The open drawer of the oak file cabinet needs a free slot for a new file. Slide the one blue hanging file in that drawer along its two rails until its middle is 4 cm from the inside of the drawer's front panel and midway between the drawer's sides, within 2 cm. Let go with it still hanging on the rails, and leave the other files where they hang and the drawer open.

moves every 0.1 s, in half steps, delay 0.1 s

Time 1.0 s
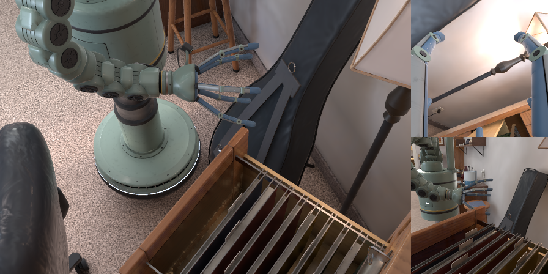C557 R519743440600507503504488401182t500400692i595469692m559581692r441581692l405469692e412696424

hold
R501496507506498503500
R501492518514496506500
R501484524521492511500
R496476525526490517500
R495466518528490521500
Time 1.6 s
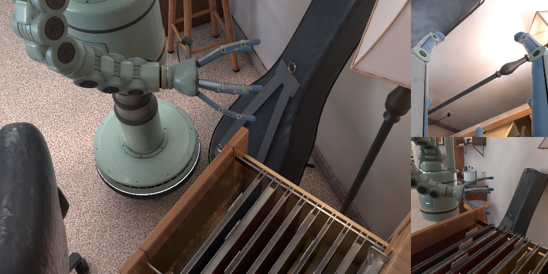C557 R519741444599512508508499400182t500400692i595469692m559581692r441581692l405469692e411692424

R491462511527492524500
R489458494526498528500
R484458480523502531500
R482452463519508532500
R482450448516512532500
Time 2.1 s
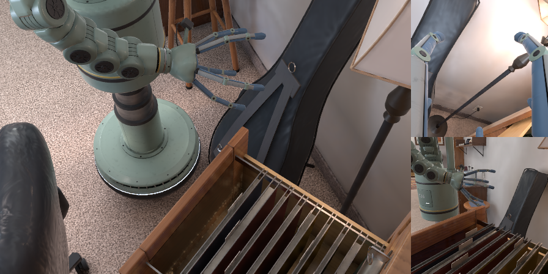C557 R515732443593533515507525403182t500400692i595469692m559581692r441581692l405469692e413666425

R483446434512518530500
R483444423509524527500
R485442413506528524500
R488444408503530521500
R494452405502530517500
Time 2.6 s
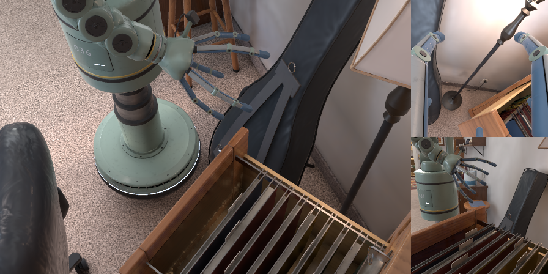C557 R510719423583555502481532407182t500400692i595469692m559581692r441581692l405469692e423632436

R499458400501530516500
R504468398501530513500e550468513
R509478396498530510500e550486500
R512490393498528507500
R515500390498526507500
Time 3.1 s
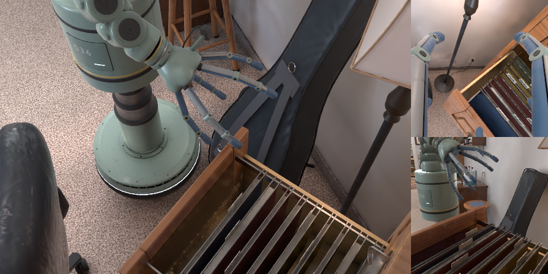C557 R510710395574565483455529416182t500400692i595469692m559581692r441581692l405469692e436620441

R517510392497526506500
R521518393497526503500
R522526395497524500500
R522536397496522501500
R519538403494522500500
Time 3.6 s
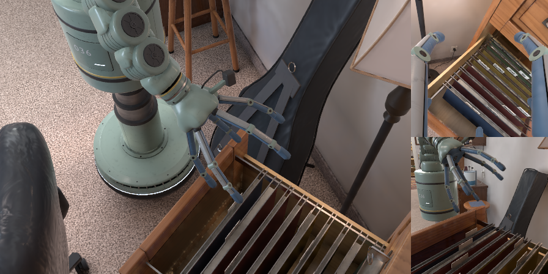C557 R515714367566569468438526426182t500400692i595469692m559581692r441581692l405469692e447627432

R516538414494520500500
R511532430496518498500
R508528444494514497500
R504518466496510498500
R501512486
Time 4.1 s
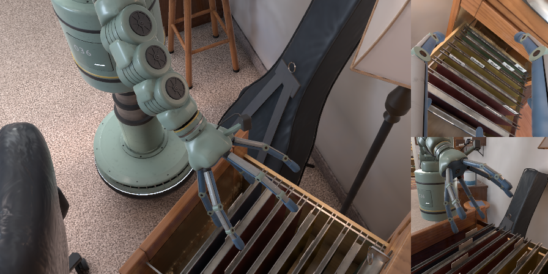C557 R519721348561567457428524435182t500400692i595469692m559581692r441581692l405469692e453639422

hold
hold
hold
hold
R499500499
hold
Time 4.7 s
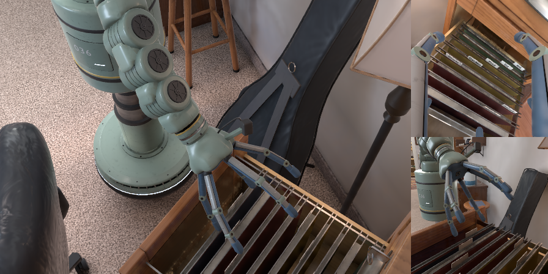C557 R519722347560567456427523436182t500400692i595469692m559581692r441581692l405469692e453640421

R499502499
R499502499
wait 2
R501510501
R503522503
R506530503500498500500
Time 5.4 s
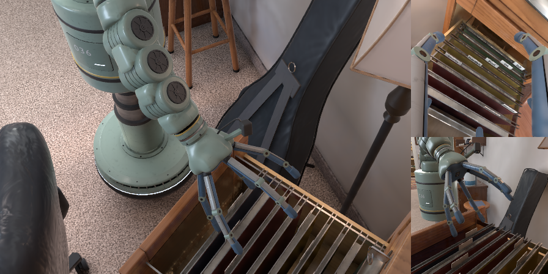C557 R519723347560567456427523436182t500400692i595469692m559581692r441581692l405469692e453641421

R506532503
R506530503
R503528503
R500522503
R497518503
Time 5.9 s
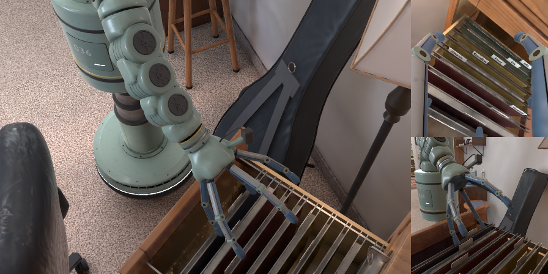C557 R520731347560567457427523435182t500400692i595469692m559581692r441581692l405469692e454646419

R494510505
R490506510
R484506512501500501500l497499499
R483506514r498503499
R481506515l496499499
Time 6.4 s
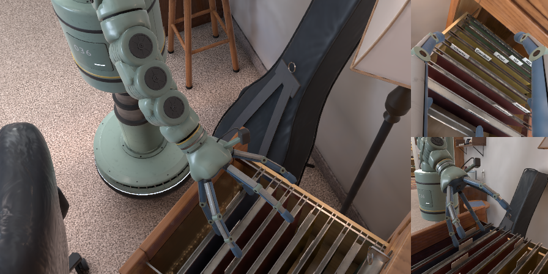C557 R518733349560567457427523435182t500400692i595469692m559581692r443579692l407470692e453646419

R483504514501500501500r497504498
R484504512l495498498
R486504508r496505498
R491504505
Rr497505498
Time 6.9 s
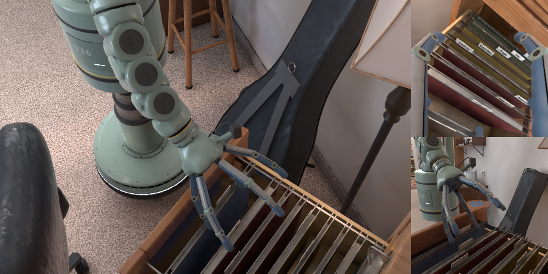C557 R514733352560568457427523435182t500400691i595469692m559581692r442580692l404469691e451643421

hold
hold
R501498499r497504498
R503492497r497504498
R504476496500500500500l502501501
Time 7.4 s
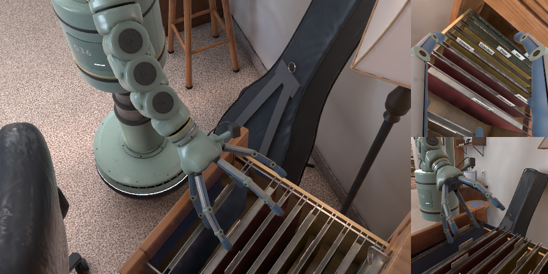C557 R514733352559568457427523435182t500400691i595469692m559581692r441582691l402468691e451643421

R501460499r501498501
R496440507r502497501
R487426515
R474424527
R460438540
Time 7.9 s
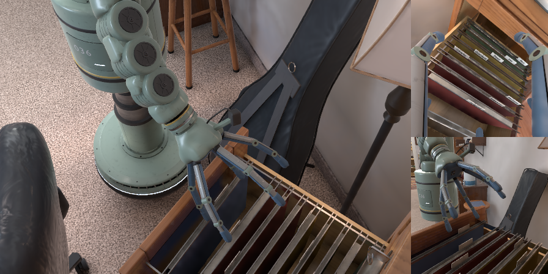C557 R513720353559568457427523435182t500400691i595469692m559581692r441582691l404469692e451635426

R457450545
R457464545e476458544
R465474538
R472484529
R485492516
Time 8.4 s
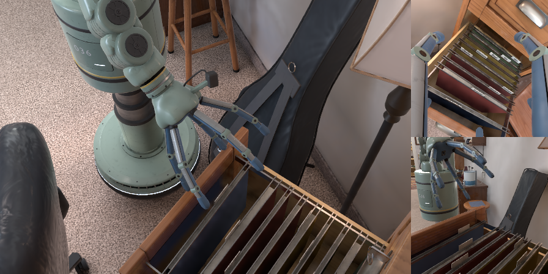C557 R503708364559568456427522436182t500400691i595469692m559581692r441581691l404469692e443622437

hold
hold
hold
hold
hold
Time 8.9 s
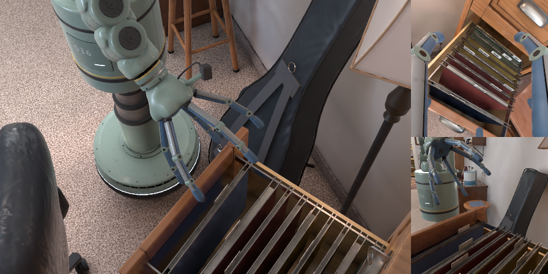C557 R501707366559568457427523435182t500400691i595469692m559581692r441581691l404469692e442620439

hold
hold
hold
hold
hold
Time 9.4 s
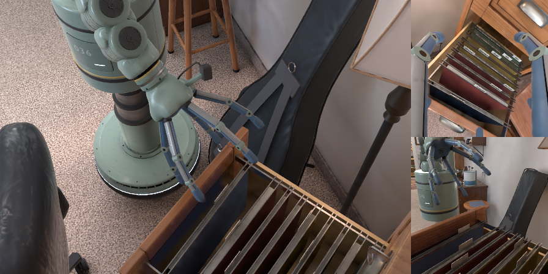C557 R501707366559568457427523435182t500400691i595469692m559581692r441581691l404469692e442620439

hold
hold
hold
hold
hold
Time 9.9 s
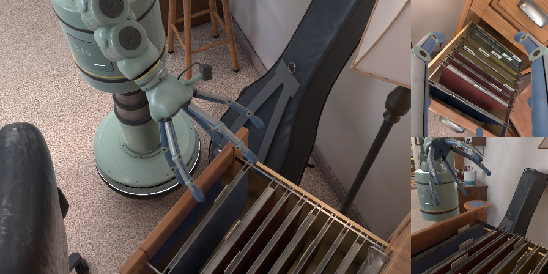C557 R501707366559568457427523435182t500400691i595469692m559581692r441581691l404469692e442620439

done
